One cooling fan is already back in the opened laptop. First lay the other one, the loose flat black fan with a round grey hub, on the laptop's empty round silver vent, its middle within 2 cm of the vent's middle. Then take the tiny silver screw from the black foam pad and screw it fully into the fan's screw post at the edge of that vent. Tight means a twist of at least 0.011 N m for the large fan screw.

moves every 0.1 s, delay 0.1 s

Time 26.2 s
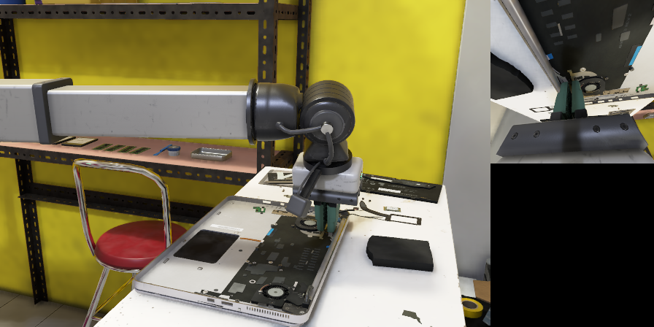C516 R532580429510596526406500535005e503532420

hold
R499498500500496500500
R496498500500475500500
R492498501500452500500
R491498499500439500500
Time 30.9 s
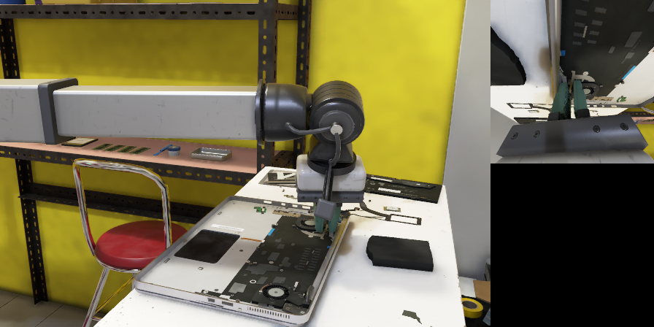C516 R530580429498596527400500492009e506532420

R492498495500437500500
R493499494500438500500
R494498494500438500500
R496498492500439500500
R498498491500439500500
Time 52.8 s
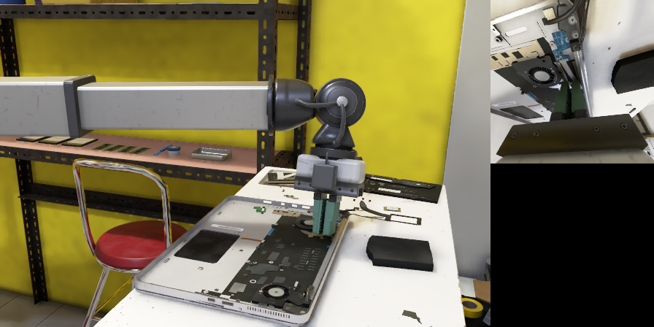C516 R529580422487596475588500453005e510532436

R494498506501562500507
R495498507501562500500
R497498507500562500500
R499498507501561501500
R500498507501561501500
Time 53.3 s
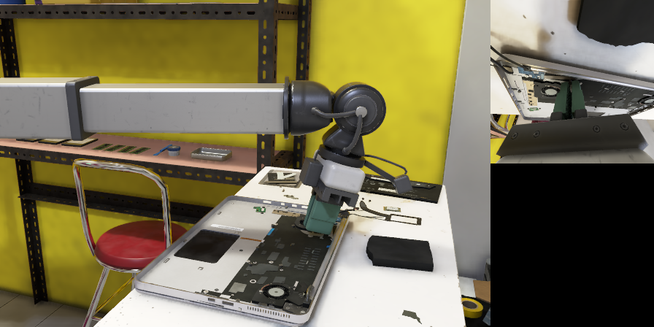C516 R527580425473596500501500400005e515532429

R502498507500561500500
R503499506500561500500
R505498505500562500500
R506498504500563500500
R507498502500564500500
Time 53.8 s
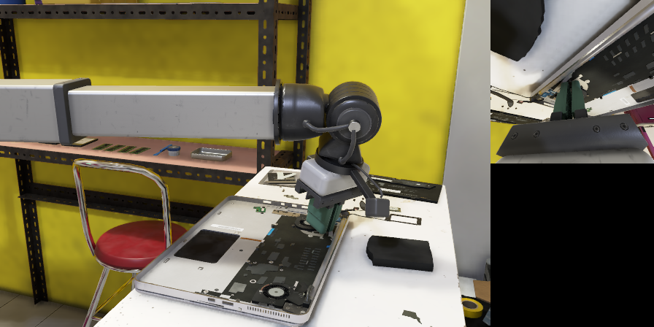C516 R529580429487596524413500451005e511532421

R508498500501564500500
R507498499501557500510
R504498499500534500505
R501498499500513500500
hold
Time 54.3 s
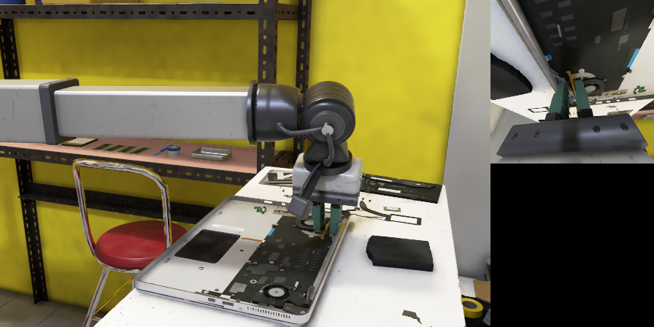C516 R532580429509596526406500534012e503532420

hold
hold
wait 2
R497498500499475500500
R494497500499450499500
R492497499500437500500
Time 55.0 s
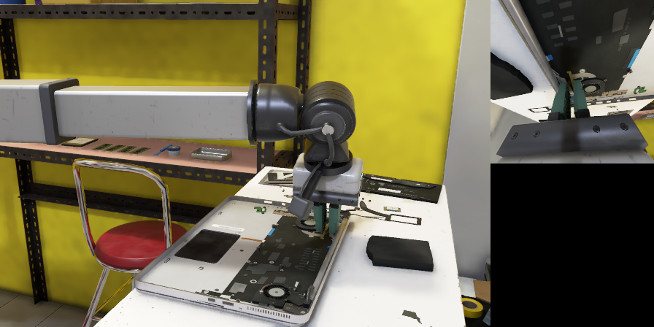C516 R531580429507596527403500525009e504532420

R491498498500436500500
R492499496500437500500
R493498495500438500500
R494498493500439500500
R496498492500439500500
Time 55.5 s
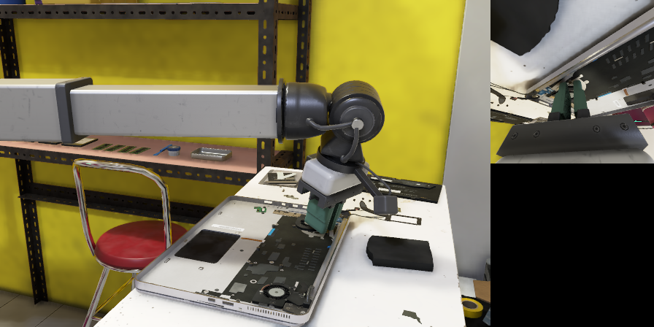C516 R528580428479596518434500425009e513532423

R497499491500439500500
R499499491499439500500
R501499492499439499500
R503500492500438499500
R504500492500438500500
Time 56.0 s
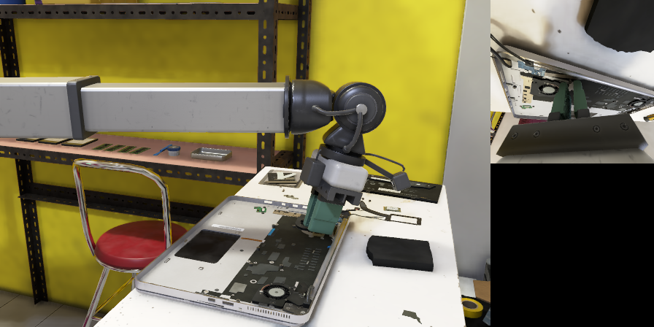C516 R527580424474596490534500406009e515532431

R506499493500437500497
R505498496499452500500
R502498498499475500500
hold
R499498500500500500497
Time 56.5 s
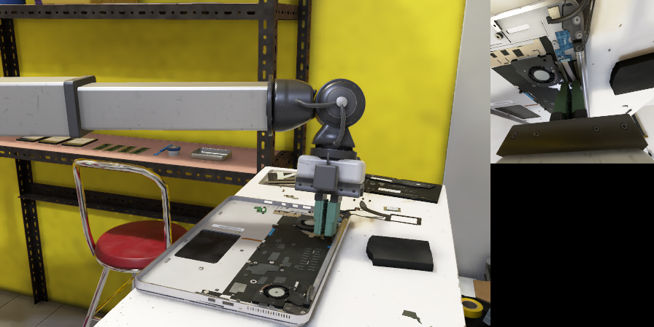C516 R529580421490596474594500465005e509532436

R497498501501516500500
R494498503501540500500
R493498505501557500507
R494498506500562500500
R495498507501562500500
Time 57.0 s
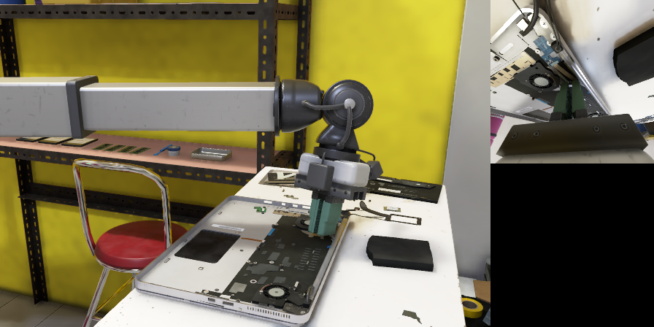C516 R528580422480596481569500428005e513532434

R497498507501561500500
R499498508501561500500
R500498507500561500500
R502498507500561500500
R504498506500561500500
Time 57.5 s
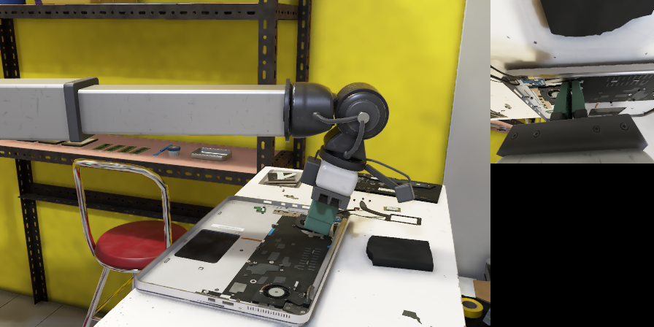C516 R527580427474596508470500405005e515532426

R505498505501562500500
R506498504500563500500
R507498502500564500500
R507498500500564501500
R506498499501557500510
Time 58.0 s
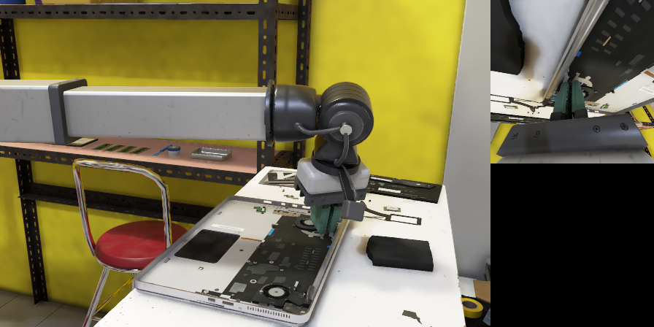C516 R530580429495596527402500482005e508532420

R503498498500534500504
R501498499500513500500
R500498499499502500497
hold
hold
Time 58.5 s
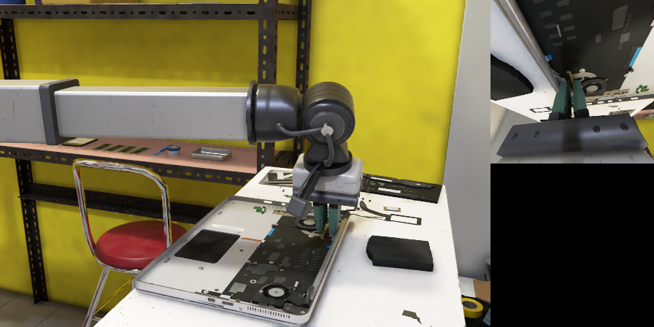C516 R532580429510596526406500535008e503532420

hold
hold
hold
R497497500500475500500
R494497500500450500503
R492497499500437500500
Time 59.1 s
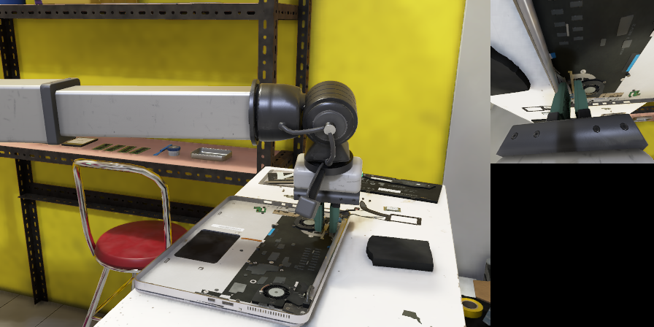C516 R531580429504596527401500514011e503532420

R491498497500436500500
R492498496500437500497
R493499494500438500500
R494499493500439500500
R496498492500439500500
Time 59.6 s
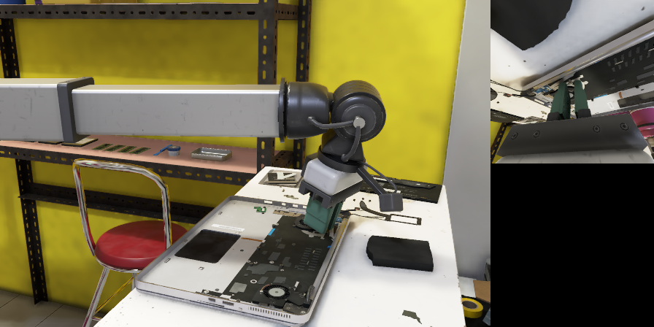C516 R527580428477596516443500418011e513532423

R498498491500439500500
R499499491500439499500
R501500492499439499500
R502500492499439500503
R504499493499438500500
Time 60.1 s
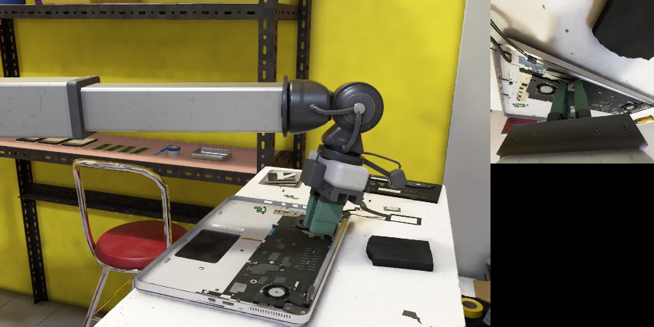C516 R527580424476596488544500410011e515532431

R506499494500437500497
R506498496500451500497
R503498498500475500500
R500498500500493500497
R499498500500500500497
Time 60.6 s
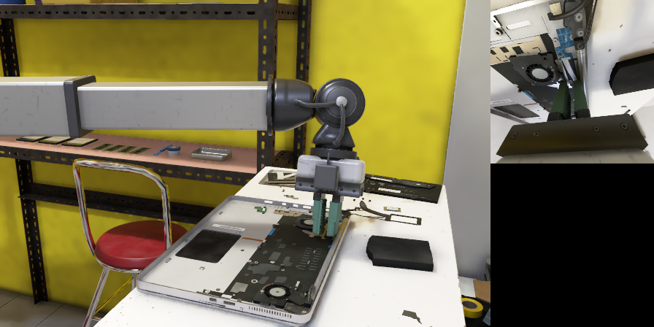C516 R529580421491596474594500466011e509532436

R499499499500501500497
R499499499500501500497
hold
R499498500500500500500
hold
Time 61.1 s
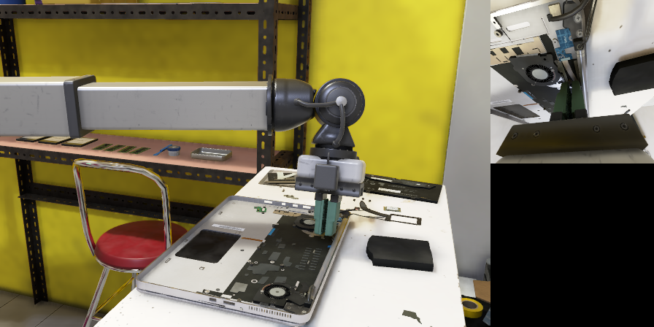C516 R529580421490596474594500465004e509532436

R499498500500500500507
R497499501501515500500
R494499502501539500500
R493499504501557500500
R493498506500562501500
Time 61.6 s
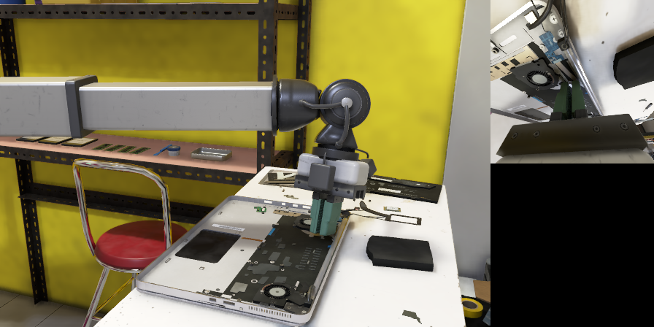C516 R528580422483596479577500436005e511532435

R495498507500562501500
R497498507500561500500
R499498507500561500500
R501498507500561500500
R502498506500561500500
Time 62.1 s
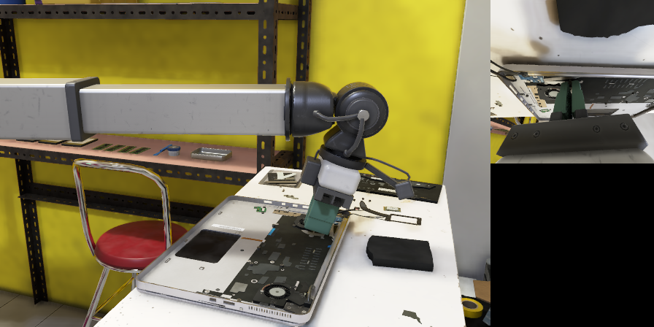C516 R527580426473596505480500402005e515532428

R504498505500561499500
R505498504500562499500
R506498503500563500500
R507498501500564500500
R508498499500565500500
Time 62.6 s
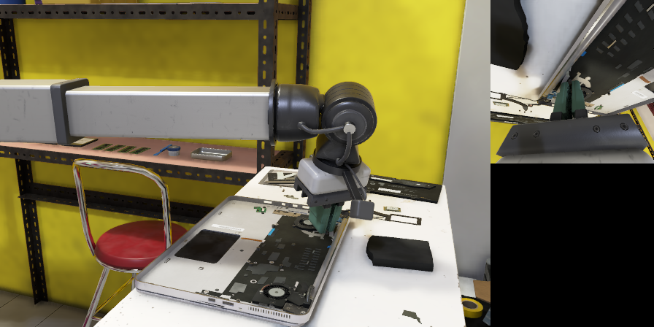C516 R529580429492596526404500471005e510532421

R507498498500557500510
R504498498500535500504
hold
hold
hold
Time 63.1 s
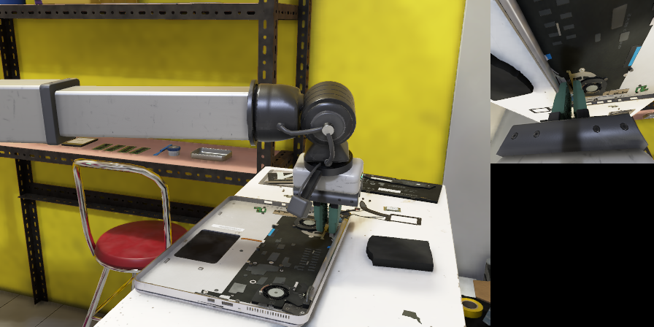C516 R532580429509596526406499535008e503532420

hold
hold
hold
R496498499500475499500
R493497499500450499500
R492497498500437500500
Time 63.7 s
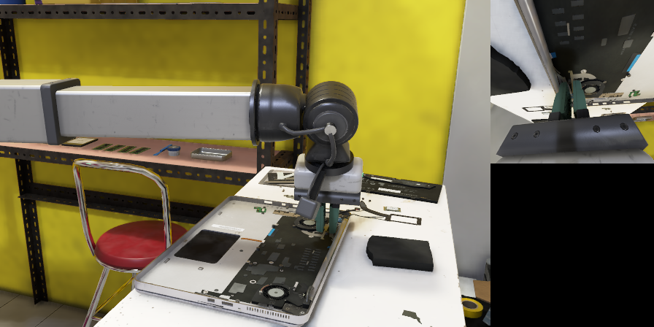C516 R531580429504596527401500513008e504532420

R492497497500437500500
R492498496499437500500
R492498495499438500500
R494499493500439500500
R496499491500439500500
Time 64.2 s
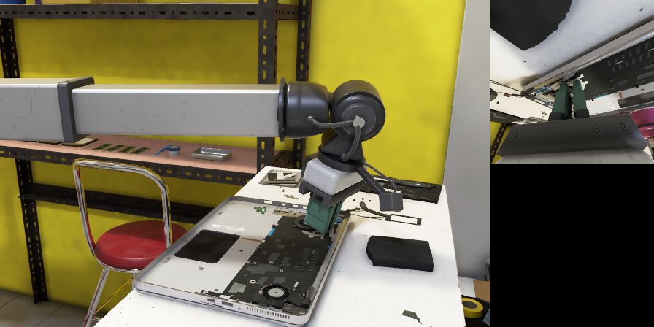C516 R527580427478596515443500418008e513532423

R498499491500439500500
R499498492500439500500
R501499492500439500500
R503500492499439500500
R504500492499438500500
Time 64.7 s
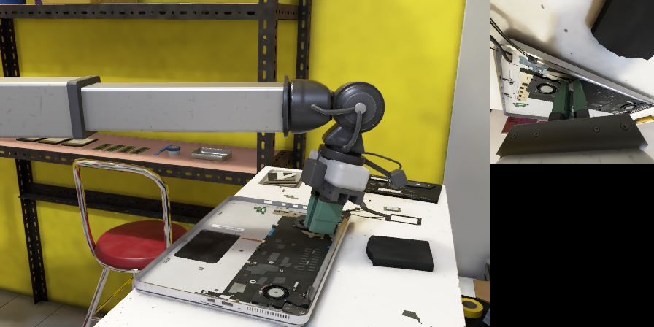C516 R527580423475596488544500410008e515532431

R505499494500437500497
R505498496500451500500
R503498498500475499500
hold
R499498500500500500500
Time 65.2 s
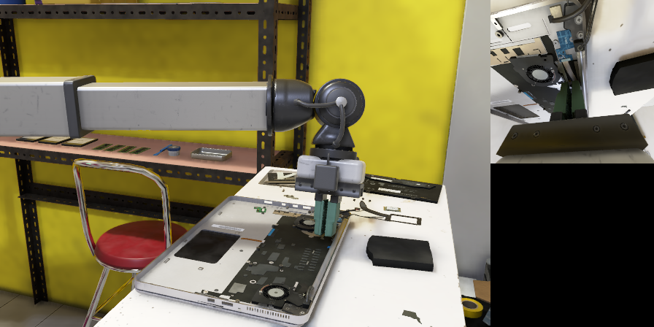C516 R529580421491596474594500466005e509532436

R497498501500516500500
R495498503501540500507
R493498505501557500500
R494498506501562500500
R495498507501562500500
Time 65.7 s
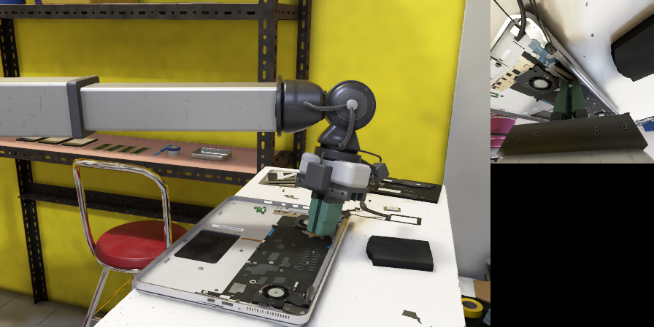C516 R527580422478596483561500421005e513532434

R497498508501561500500
R499498508500561500500
R501498508500561500500
R502498507501561500500
R504498506501561500500
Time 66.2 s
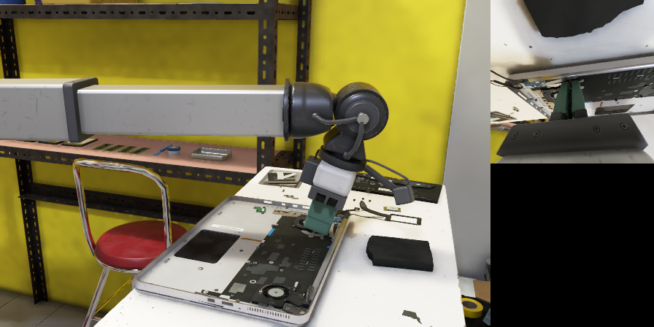C516 R527580427475596511460500409005e515532426

R505498505501561500500
R506498504500563500500
R507498503500564501500
R508498501500564501500
R507498499501557500510
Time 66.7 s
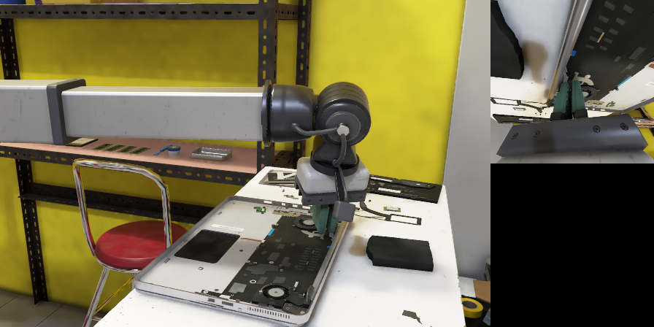C516 R530580429498596528400500494005e508532420

R504498499500535500504
R501498499500513500500
hold
hold
hold
hold
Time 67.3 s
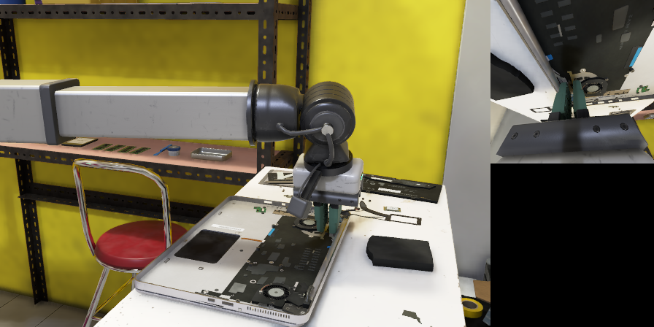C516 R532580429510596526406500535008e503532420

hold
R497497500500480500500
R494497500500460500500
R493497500500449500500
R493498499500449500500
R493498497500449500500
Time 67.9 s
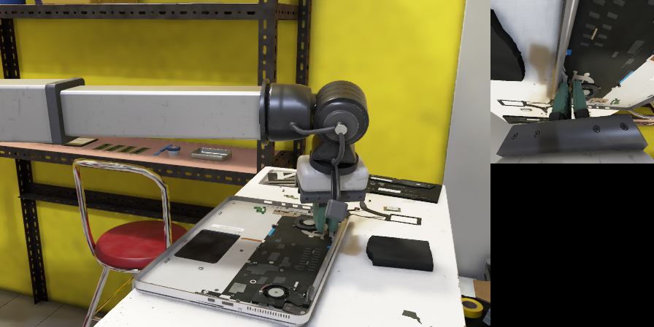C516 R530580429495596527402500482008e507532420

R493499496500449500500
R494499495500448500500
R495500495500448499500
R496500493500449499500
R496499493499452500497
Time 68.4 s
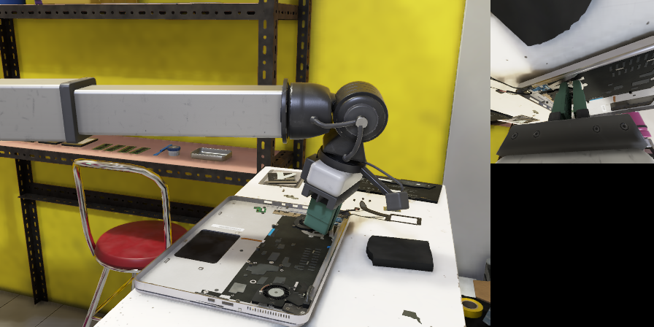C516 R527580427476596513453501412008e514532423

R498498495499469500500
R499498498500487500500
hold
R500498500500503500500
R500498502500520500500
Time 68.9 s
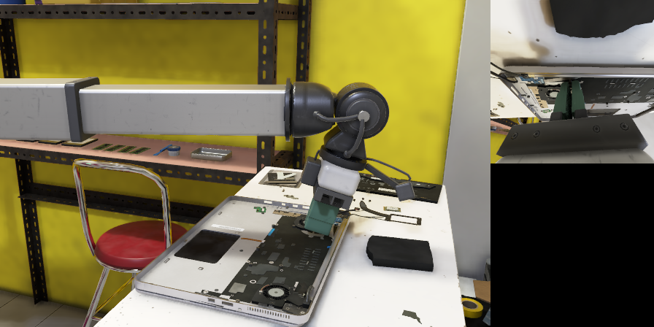C516 R527580426473596504487500401005e515532427

R501498505500539500506
R502498506501549500500
R503498506501551500500
R504498505501551500500
R505498504500552500500
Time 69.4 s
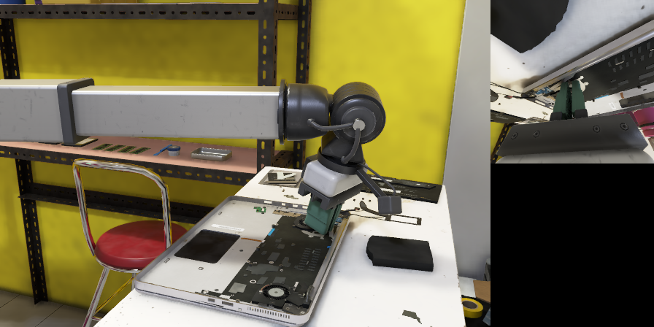C516 R528580428481596521426500433005e513532422

R506498502500552500500
R506498501500551500510
R506498500500551500504
R506498498500548500496
R503498498500532500500
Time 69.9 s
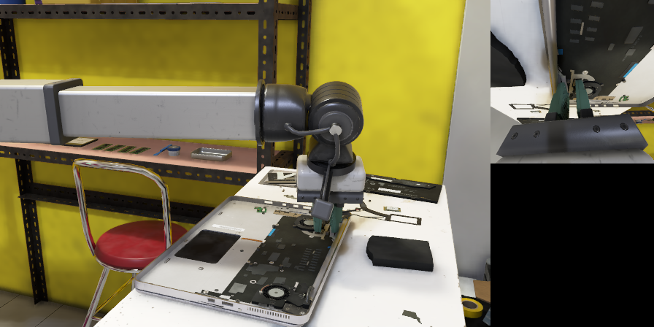C516 R531580429504596527401500516009e505532420

hold
R499499500500502500500
R499499500
hold
hold
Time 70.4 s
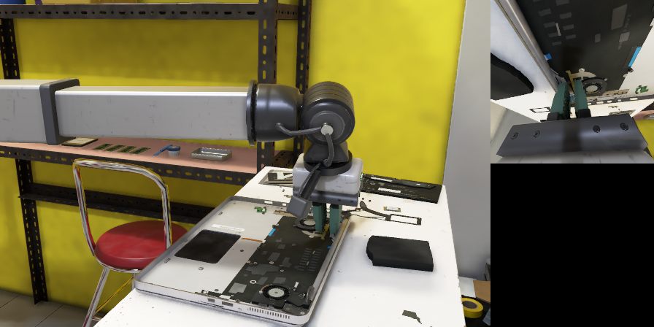C516 R532580429510596526406500535011e503532420

hold
R499494499
R499488499499500500540
R499476498495500502540
R500465498490500504540
R500456499486500505540
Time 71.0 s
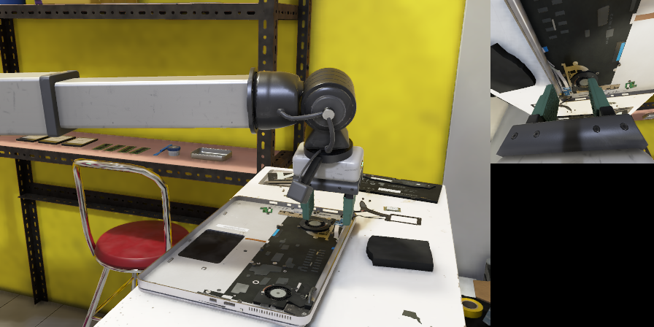C516 R532574429508597521406500534066e503528421

R501455501485500505514
R501462501487500504500
R501471502491500503500
R500483502495500502500
hold
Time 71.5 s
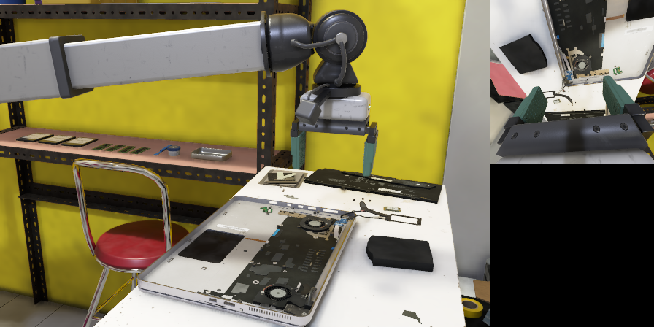C516 R532556429501600501406500534094e507510431

hold
hold
hold
hold
hold
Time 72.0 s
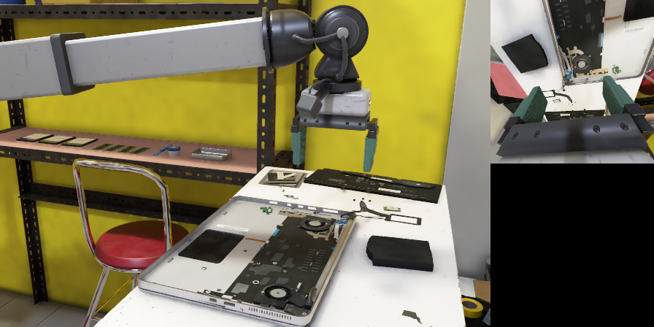C516 R532556430500600500406500534094e508508432

hold
hold
hold
hold
hold
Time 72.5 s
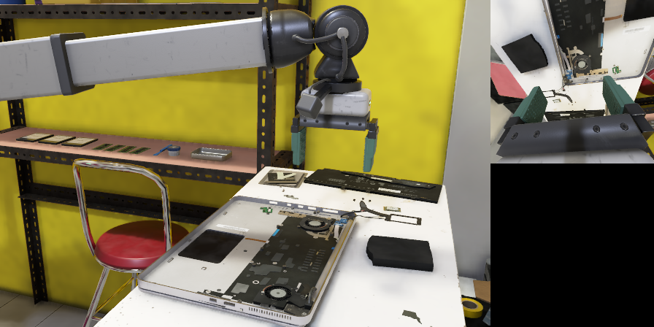C516 R532556430500600500406500534094e508508432

done
